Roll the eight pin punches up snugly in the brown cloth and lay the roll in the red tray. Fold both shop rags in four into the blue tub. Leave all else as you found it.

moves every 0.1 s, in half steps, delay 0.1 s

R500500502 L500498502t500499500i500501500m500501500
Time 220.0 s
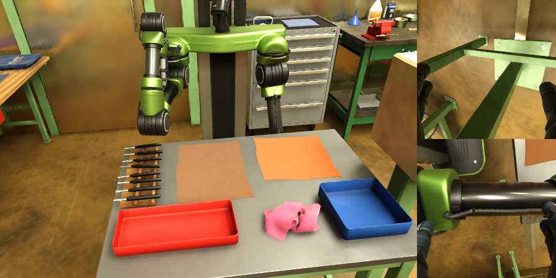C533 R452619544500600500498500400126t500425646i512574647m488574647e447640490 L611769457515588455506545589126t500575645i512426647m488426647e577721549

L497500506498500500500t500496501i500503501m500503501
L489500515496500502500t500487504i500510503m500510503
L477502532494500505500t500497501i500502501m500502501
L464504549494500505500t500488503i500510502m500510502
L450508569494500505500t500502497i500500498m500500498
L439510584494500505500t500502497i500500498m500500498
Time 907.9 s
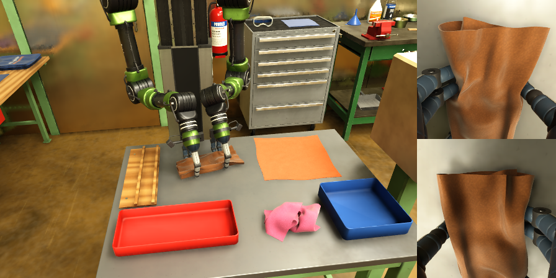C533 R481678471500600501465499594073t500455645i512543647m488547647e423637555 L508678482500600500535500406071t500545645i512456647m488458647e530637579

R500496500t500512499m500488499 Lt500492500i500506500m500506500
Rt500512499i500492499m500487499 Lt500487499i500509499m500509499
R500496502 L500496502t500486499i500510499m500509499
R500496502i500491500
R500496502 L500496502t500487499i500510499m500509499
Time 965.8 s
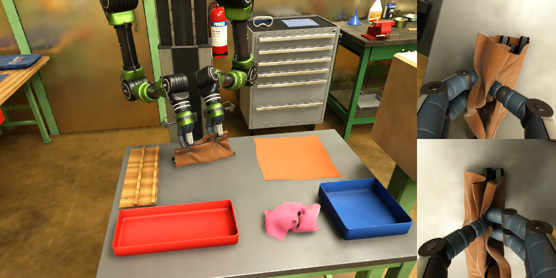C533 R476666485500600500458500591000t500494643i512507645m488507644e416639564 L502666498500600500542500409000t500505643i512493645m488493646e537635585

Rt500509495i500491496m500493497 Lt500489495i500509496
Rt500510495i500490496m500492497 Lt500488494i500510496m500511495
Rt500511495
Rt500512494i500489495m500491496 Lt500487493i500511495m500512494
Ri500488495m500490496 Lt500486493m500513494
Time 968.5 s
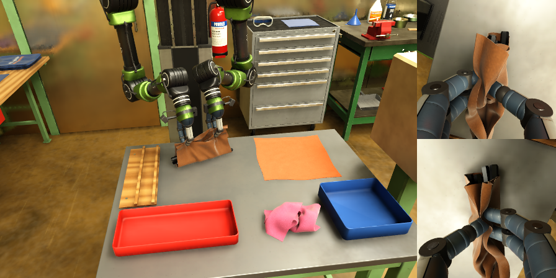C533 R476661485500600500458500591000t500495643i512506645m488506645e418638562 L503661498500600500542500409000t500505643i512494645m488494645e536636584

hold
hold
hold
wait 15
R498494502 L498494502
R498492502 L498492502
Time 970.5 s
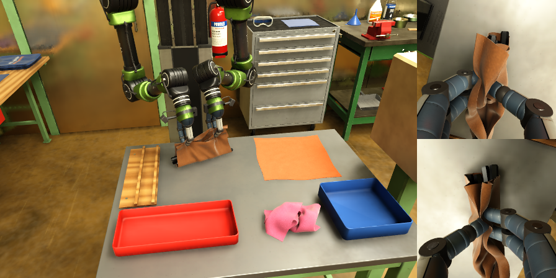C533 R476661485500600500458500591000t500495643i512506645m488506645e418638562 L503661498500600500542500409000t500505643i512494645m488494645e536636584

R498488502 L498488502
R500486502 L500484502
R500482502 L500482504
R500482502 L500480504
R498480502 L498480502
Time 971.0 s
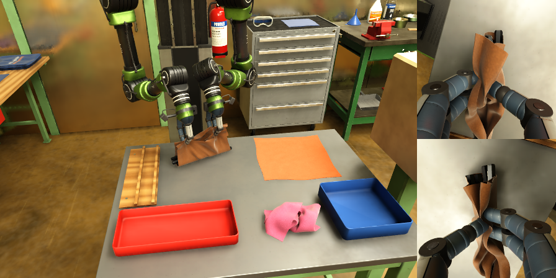C533 R476659485500600500458500591000t500495643i512506645m488506645e418638562 L503659498500600500542500409000t500505643i512494645m488494645e536636583

R498480502 L498480502
R498482502 L498482502
R500486502 L500486502
R500490502
L500494502
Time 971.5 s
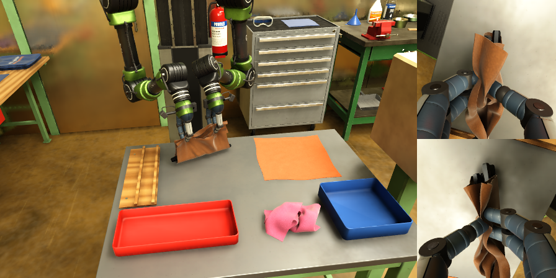C533 R476656485500600500458500591000t500495643i512506645m488506645e419638561 L503656498500600500542500409000t500505643i512494645m488494645e535636582

hold
hold
hold
hold
hold
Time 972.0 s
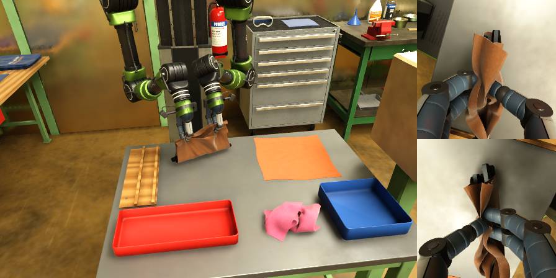C533 R476656485500600500458500591000t500495643i512506645m488506645e419638560 L503656498500600500542500409000t500505643i512494645m488494645e535636582

hold
hold
hold
hold
hold
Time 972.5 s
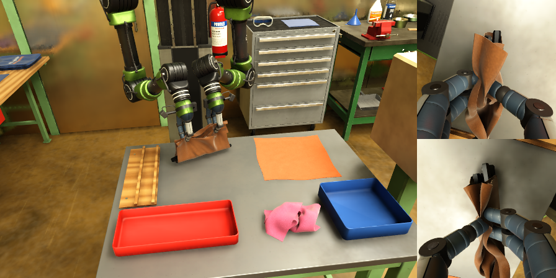C533 R476656485500600500458500591000t500495643i512506645m488506645e419638560 L503656498500600500542500409000t500505643i512494645m488494645e535636582

hold
hold
hold
hold
hold
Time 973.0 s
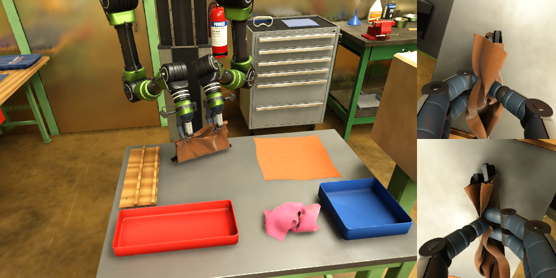C533 R476656485500600500458500591000t500495643i512506645m488506645e419638560 L503656498500600500542500409000t500505643i512494645m488494645e535636582

hold
hold
hold
hold
hold
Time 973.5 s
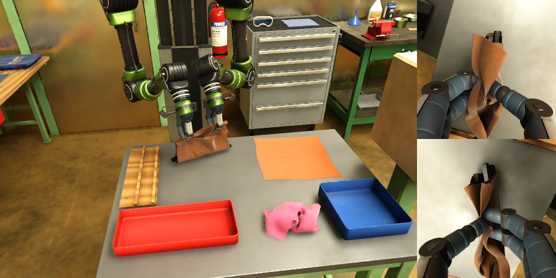C533 R476656485500600500458500591000t500495643i512506645m488506645e419638560 L503656498500600500542500409000t500505643i512494645m488494645e535636582

hold
hold
hold
hold
hold
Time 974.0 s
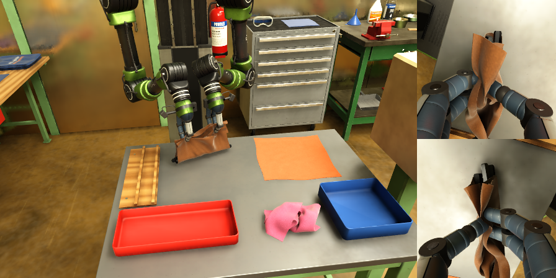C533 R476656485500600500458500591000t500495643i512506645m488506645e419638560 L503656498500600500542500409000t500505643i512494645m488494645e535636582

hold
hold
hold
hold
hold
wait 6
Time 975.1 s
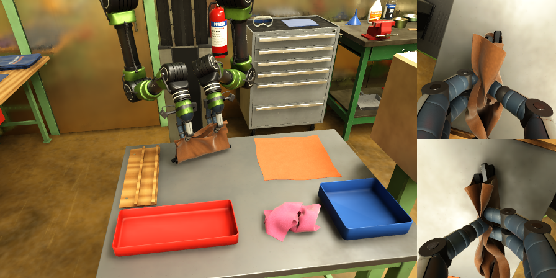C533 R476656485500600500458500591000t500495643i512506645m488506645e419638560 L503656498500600500542500409000t500505643i512494645m488494645e535636582

hold
hold
hold
hold
hold
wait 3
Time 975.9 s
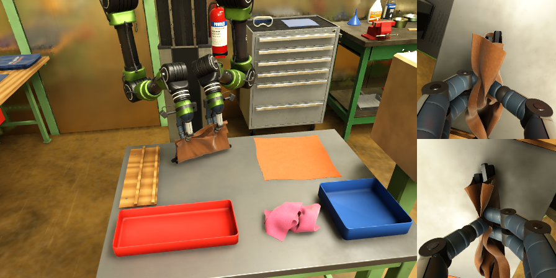C533 R476656485500600500458500591000t500495643i512506645m488506645e419638560 L503656498500600500542500409000t500505643i512494645m488494645e535636582

hold
hold
hold
hold
hold
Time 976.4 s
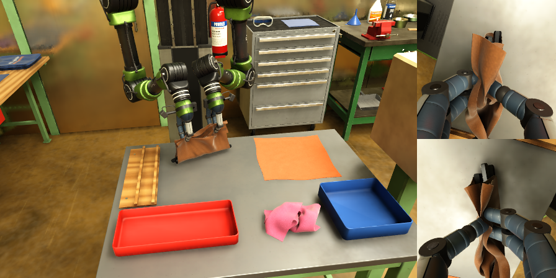C533 R476656485500600500458500591000t500495643i512506645m488506645e419638560 L503656498500600500542500409000t500505643i512494645m488494645e535636582

hold
hold
hold
hold
Li500522487
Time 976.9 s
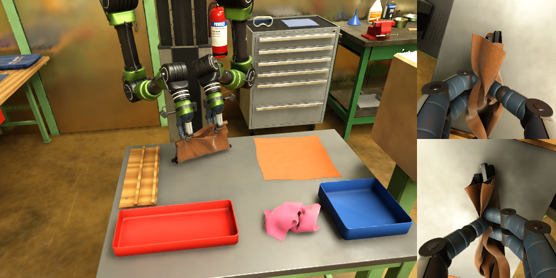C533 R476656485500600500458500591000t500495643i512506645m488506645e419638560 L503656498500600500542500409000t500505643i512494645m488494645e535636582

hold
hold
hold
hold
hold
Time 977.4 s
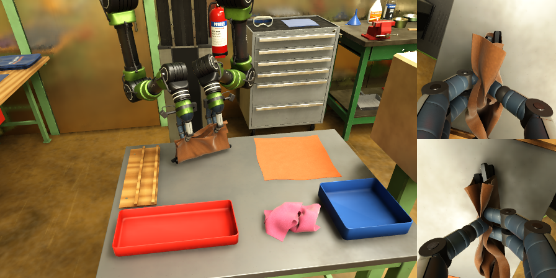C533 R476656485500600500458500591000t500495643i512506645m488506645e419638560 L503656498500600500542500409000t500505643i512494645m488494645e535636582

hold
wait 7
R498494502 L498494502
R498492502 L498492502
R498488502 L498488502
R500484502 L500486502
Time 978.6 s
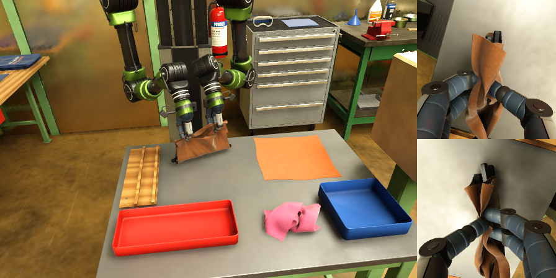C533 R476655485500600500458500591000t500495643i512506645m488506645e419638560 L502655498500600500542500409000t500505643i512494645m488494645e535636581

R500480502 L500482502
R500478502 L500480504
R500476502 L498478504
R498476504 L498478502
R498478504 L498478502
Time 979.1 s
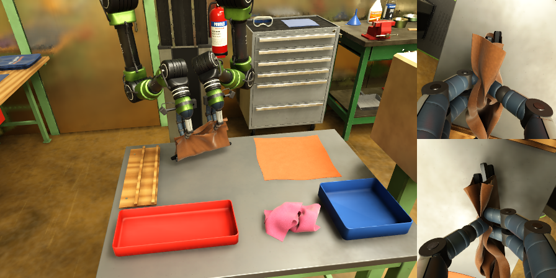C533 R476652485500600500458500591000t500495643i512506645m488506645e420638559 L503652498500600500542500409000t500505643i512494645m488494645e534637580

R498480502 L498480502
R500482502 L500484502
R500486502 L500488502
hold
hold
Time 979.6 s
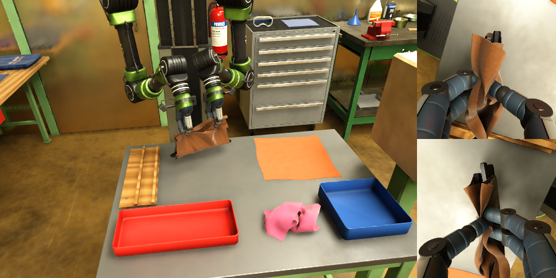C533 R476649485500600500458500591000t500495643i512506645m488506645e421638558 L503650498500600500542500409000t500505643i512494645m488494645e533637579

R498494502
hold
hold
L498496502
hold
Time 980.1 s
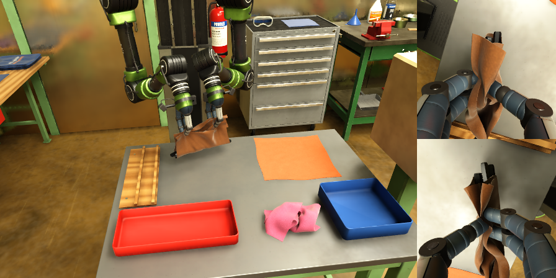C533 R476649485500600500458500591000t500495643i512506645m488506645e421638558 L503649498500600500542500409000t500505643i512494645m488494645e533637578

hold
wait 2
R500494500 L500494500
R500492498500502500500 L500492498
R497488494 L499488494500502500500
R497486490500504502500 L499486488
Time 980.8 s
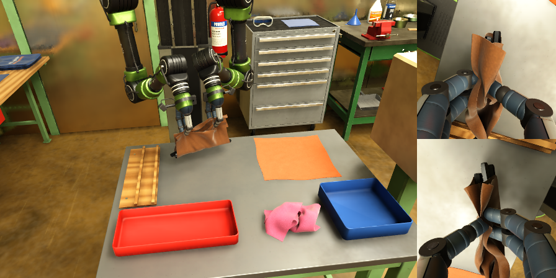C533 R476649485500600500459500591000t500495643i512506645m488506645e421638558 L503649498500600500542500409000t500505643i512494645m488494645e533637578

R495484486 L498484482500504500500
R496482482500504500500 L498482478500504500500
R496480478500506500500 L498480476500506498500
R496478476 L498480474500506498500
R494480476498506500500 L498482472500506500500
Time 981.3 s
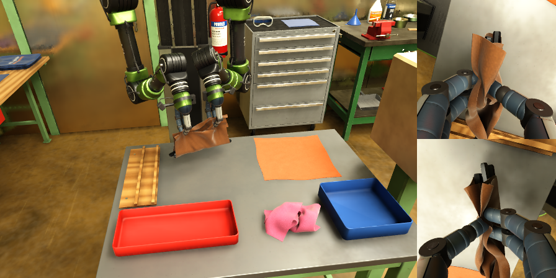C533 R476646481500600501461499592000t500495643i512506645m488506645e424637555 L502646493500600500539500408000t500505643i512494645m488494645e530638574

R494482474498506500500 L495484470500506500500
R494484472498506500500 L495486470498506500500
R494486472500506500500 L495486468498506500500
R491486469500506500500 L495486466498506500500
R491488467500506500500 L493488460500506500500
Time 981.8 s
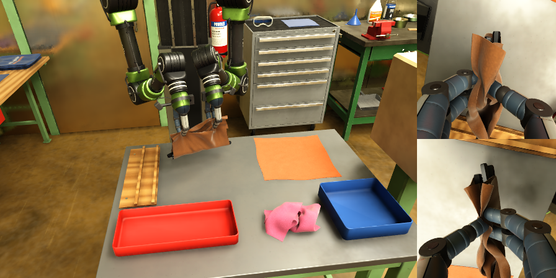C533 R474644475500600500465500594000t500495643i512506645m488506645e426636550 L502644487500600500535500406000t500505643i512494645m488494645e526639568

R491488461500506500500 L492488457500506500500
R488488459500506500500 L490488453500506500500
R488486455498508500500 L490488451500508500500
R486488453498508500500 L489488449498508500500
R486488451498508500500 L489488445498508500500
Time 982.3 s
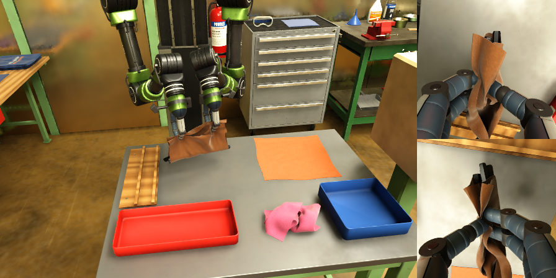C533 R473642467500600501470499595000t500495643i512506645m488506645e428635544 L500642477500600500531500405000t500505643i512494645m488494645e522638559

R486488449500508500500 L489490445498508500500
R485488447500508500500 L487490443500508500500
R485488447500508500500 L487490441500508498500
R485490445498508500500 L487490439500508500500
R485490445498508500500 L487490439498508500500
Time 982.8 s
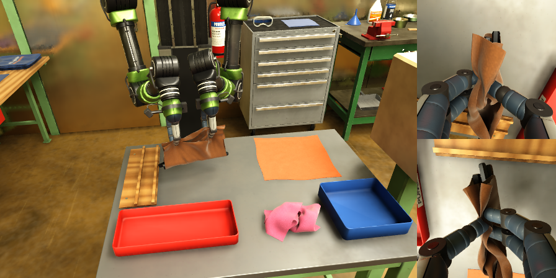C533 R470641456500600501475499597000t500495643i512506645m488506645e430632537 L498641466500600500525500403000t500505643i512494645m488494645e518637549

R485490445498508500500 L489490439498508500500
R485490445498508500500 L487490439498508500500
R485490445500508500500 L489492439500508500500
R485492445500508500500 L489492441500508500500
R487492447500506500500 L489494443
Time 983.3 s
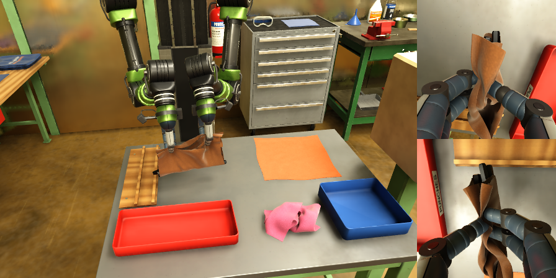C533 R467640445500600501480499598000t500495643i512506645m488506645e432629529 L496640453500600500520500402000t500504643i512494645m488494645e515634538

R489494449498506500500 L491494445498506500500
R489494449498506500500 L491494445498506500500
R489494449498506500500 L491494447498506500500
R489494449498506500500 L491494443498506500500
R489494447498506500500 L493496442498506500500
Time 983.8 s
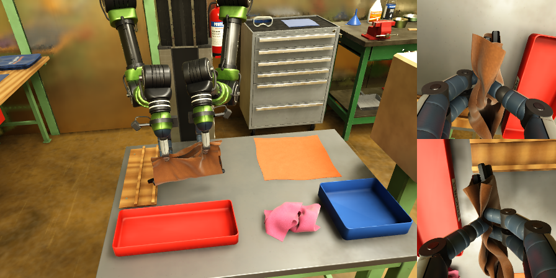C533 R465640434500600501484499599000t500495643i512506645m488506645e433625522 L494640441500600500516500401000t500504643i512494645m488494645e513631529

R489494445 L493496440500506500500
R491494443500506500500 L493496438500506500500
R491494443 L491494439
R491494443500506500500 L491494439498506500500
R491494445498506500500 L493494440
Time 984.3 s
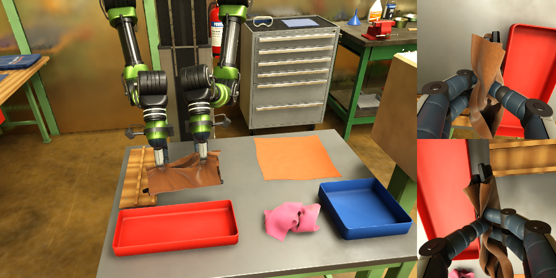C533 R463640422500600501488499599000t500495643i512506645m488506645e434620514 L492640428500600501512501401000t500504643i512494645m488494645e511626520

R491494445498506500500 L493494440498506500500
R491494447 L493496442
R491494449498504500500 L493496444498504500500
R492494451498504500500 L493496446498504500500
R494494452498504500500 L494494450498504500500
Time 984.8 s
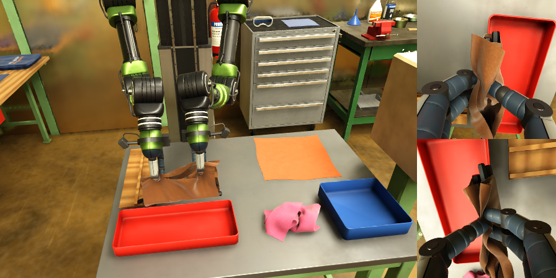C533 R462640410500600501491499600000t500495643i512506645m488506645e434614506 L491640416500600501509501400000t500504643i512494645m488494645e510621511

R494494456 L496494454498504500500
R495492460498502500500 L496494458
R495494464 L497494464
R497494468500502500500 L497494468
R498494472 L500494472
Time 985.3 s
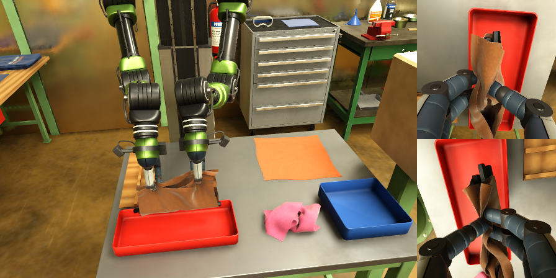C533 R461640401500600500493500600000t500495643i512506645m488506645e435607500 L490640407500600500507500400000t500504643i512494645m488494645e509615504

R498496476 L500496476
R498498478 L500500478500502498500
R498500480 L500502480
R498502482 L500504480
R499502484 L500504482
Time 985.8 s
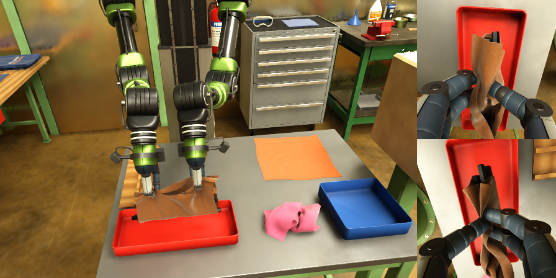C533 R460641396500600501494499600000t500495643i512506645m488506645e435602495 L490641401500600500506500400000t500504643i512494645m488494645e508611500

R499506486 L499506486
R501506488 L499508488
R499506490 L499508492
R499508494 L499508494
R498510498 L500508498
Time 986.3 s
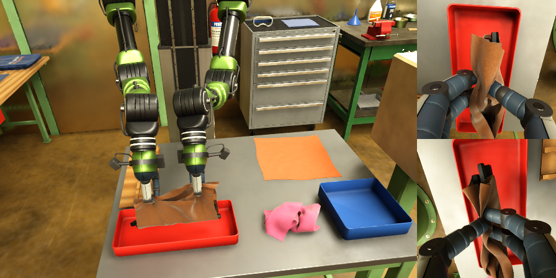C533 R460643392500600501494499600000t500495643i512506645m488506645e436599493 L490643398500600500506500400000t500504643i512494645m488494645e508609498

R500510500 L500510500
R500512502 L500512502
R500514502 L500516502
R500516504 L500518502
R498520504 L500520502
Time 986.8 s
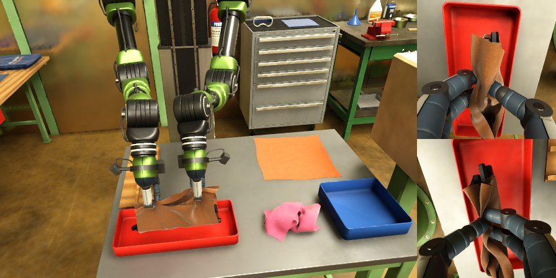C533 R460646392500600501494499600000t500495643i512506645m488506645e436599492 L490647397500600500506500400000t500504643i512494645m488494645e508609498

R498520504 L500522502
R498522502 L500522502
R498520502 L500522504
R498520502 L500520504
R500518504 L500520504
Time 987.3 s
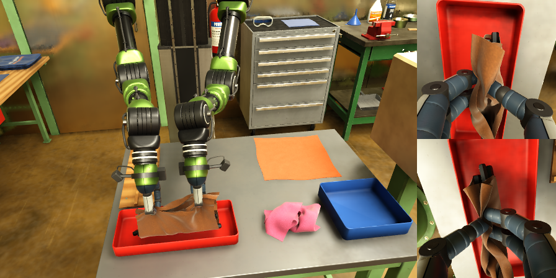C533 R460652391500600501494499600000t500495643i512506645m488506645e435599493 L490652397500600500506500400000t500504643i512494645m488494645e509610498

R500518504 L500518504
R500514504 L500516502
R498512504 L500512502
R498508504 L500508504
L500504504
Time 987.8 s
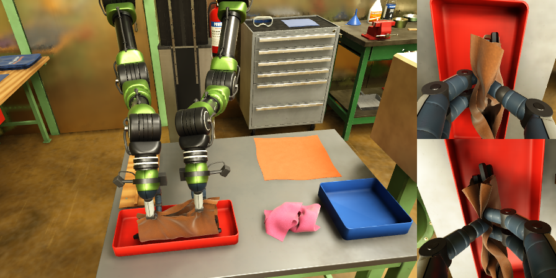C533 R460656391500600501494499600000t500495643i512506645m488506645e435599493 L490656397500600500506500400000t500504643i512494645m488494645e509610499

R498502504
hold
hold
hold
hold
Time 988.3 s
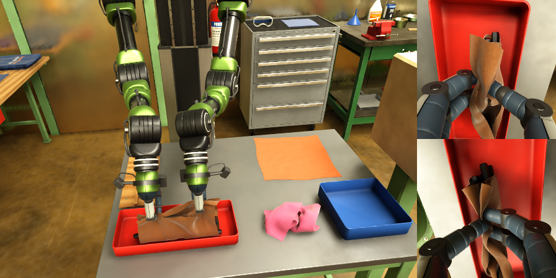C533 R460657391500600501494499600000t500495643i512506645m488506645e435599493 L490657397500600500506500400000t500504643i512494645m488494645e509611499

hold
hold
hold
hold
hold
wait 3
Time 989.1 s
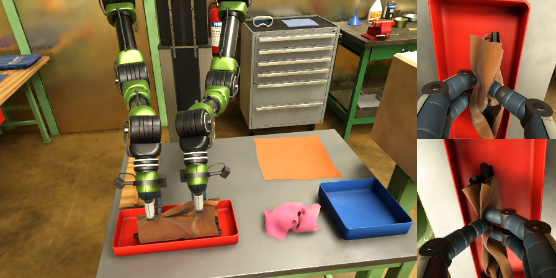C533 R460657391500600501494499600000t500495643i512506645m488506645e435599493 L490657397500600500506500400000t500504643i512494645m488494645e509611499

hold
hold
hold
hold
hold
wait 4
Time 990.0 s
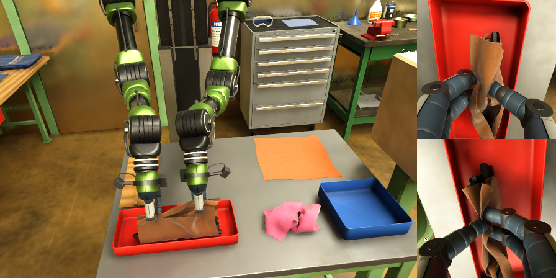C533 R460657391500600501494499600000t500495643i512506645m488506645e435599493 L490657397500600500506500400000t500504643i512494645m488494645e509611499

hold
hold
hold
hold
hold
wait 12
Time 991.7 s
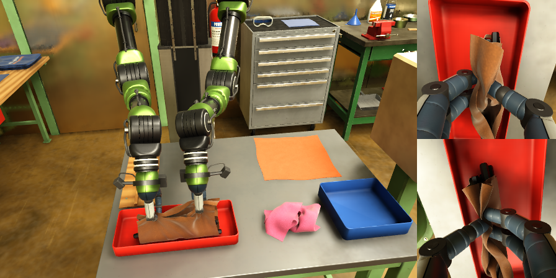C533 R460657391500600501494499600000t500495643i512506645m488506645e435599493 L490657397500600500506500400000t500504643i512494645m488494645e509611499

hold
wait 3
R498492504 L498494504
R499490506 L499492506
R499488510 L499488508
R499486512 L501486512
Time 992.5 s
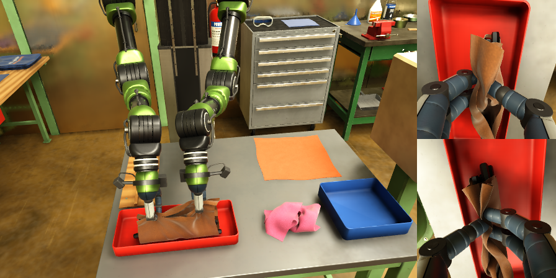C533 R460657392500600501494499600000t500495643i512506645m488506645e435599493 L490657397500600500506500400000t500504643i512494645m488494645e509611499

R499486514 L501486514
R499488514 L501488514
R499490516 L499490516
R499492516 L499492516
R500494518 L500494518
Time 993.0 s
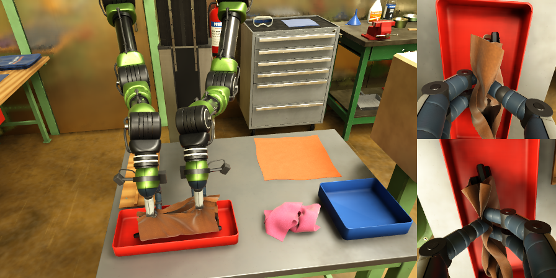C533 R460655393500600501494499600000t500495643i512506645m488506645e435602495 L490655399500600500506500400000t500504643i512494645m488494645e509612501

R498494522 L500494522
R498494524 L500496524
R498494526 L498494526
R498494526 L498496526
R498494526 L498496526
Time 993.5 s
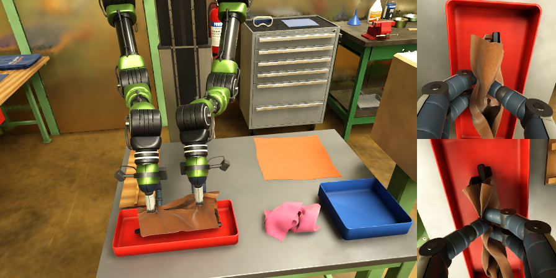C533 R460655397500600501494499600000t500495643i512506645m488506645e434606498 L490655402500600500506500400000t500504643i512494645m488494645e509615504

R498494526 L500496526
R498494526 L500496526
R498496526 L500496526
R498496526 L498494524
R498494522 L498496524
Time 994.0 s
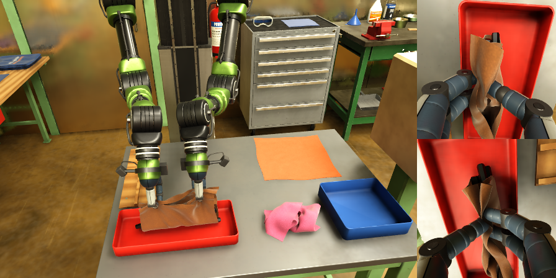C533 R460655402500600501494499600000t500495643i512506645m488506645e434610502 L490655407500600500506500400000t500504643i512494645m488494645e510618507

R498496520 L498496522
R497496516 L500496518
R499496514 L499496514
R499498512 L499498512
R499500510 L499500510
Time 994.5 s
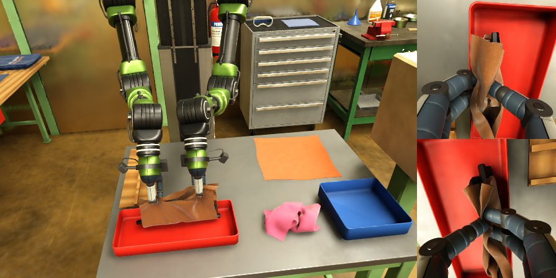C533 R460655405500600501494499600000t500495643i512506645m488506645e433613505 L490655410500600500506500400000t500504643i512494645m488494645e510620510

R499504508 L501504508
R499506508 L501506506
R499510506 L500508504
R498512504 L500510504
R498512502 L500510502
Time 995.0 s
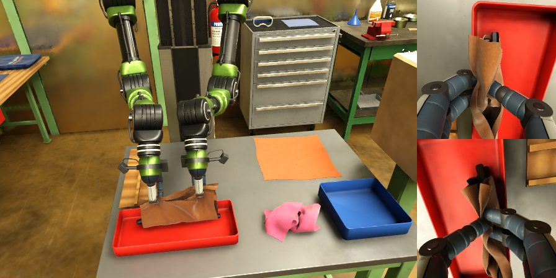C533 R460657406500600501494499600000t500495643i512506645m488506645e433614506 L490657412500600500506500400000t500504643i512494645m488494645e510621511

R498512500 L500512500
R500514496 L500512496
R499514492 L501514492
R501514490 L503514490
R501516488 L503516488
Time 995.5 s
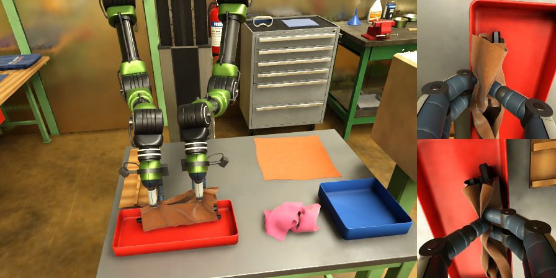C533 R459660405500600501494499600000t500495643i512506645m488506645e433613505 L490660411500600500506500400000t500504643i512494645m488494645e510621511

R501516488 L503516488
R501518486 L503518486
R501518486 L503520484
R503518484 L503520484
R503520484 L503520484
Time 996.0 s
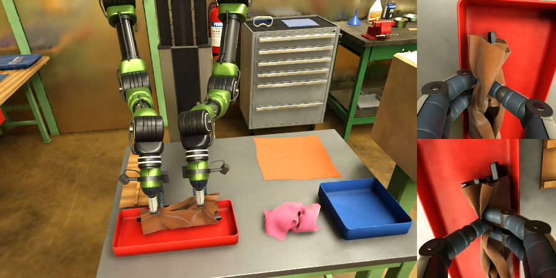C533 R460663402500600501494499600000t500495643i512506645m488506645e434611503 L491664408501600500506500400000t500504643i512494645m488494645e510619509

R503518484 L503518484
R501516486498500498500 L503516486
R501516488 L503514488
R501514490 L501514490
R501512490 L501512490
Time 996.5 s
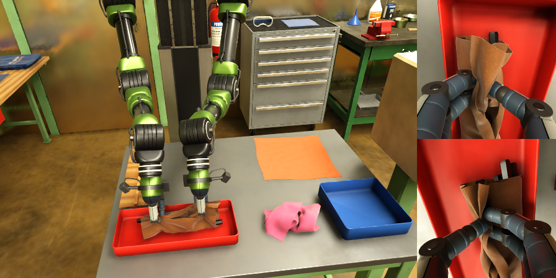C533 R460668399500600500494500600000t500495643i512506645m488506645e434607499 L491668404501600500506500400000t500504643i512494645m488494645e510617506

R501512492 L501514492
R501512494 L501512492
R500508496 L502510496
R500504498 L500504496
R500502500 L500502500
